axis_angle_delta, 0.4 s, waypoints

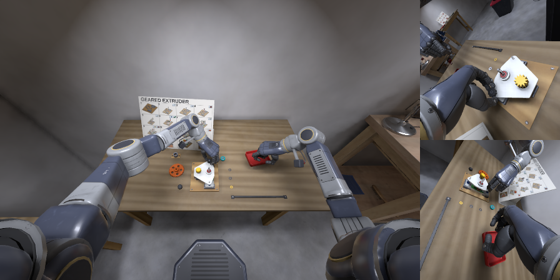R 481 -251 127, 0 1 -100, 33 94 1, 11, tips 17 28 106, 17 66 108, 7 44 74, -10 40 66, -22 39 60. L 525 0 69, 0 0 -100, 53 85 0, 21, tips 14 -26 125, 24 -62 125, 7 -62 126, -10 -40 66, -21 -39 59. Base. Head 0 50. Camera 112 -2 733, 64 0 -77, 0 -100 0

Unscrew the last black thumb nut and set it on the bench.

right position: 0.0 0.1 0.0; gripper: 1.1; thumb: 0.0 0.0 0.0; index: 0.0 0.0 0.0; middle: 0.0 0.0 0.0; ring: 0.0 0.0 0.0; little: 0.0 0.0 0.0
left position: 0.0 -0.1 0.2; rotation: 0.01 -0.01 1.00 34.4; gripper: 0.4; thumb: 0.1 -0.8 -0.1; index: 0.0 0.3 0.0; middle: 0.0 0.2 -0.1; ring: 0.0 -0.1 -0.1; little: 0.0 0.0 -0.1
base: 0.0 0.0 0.0
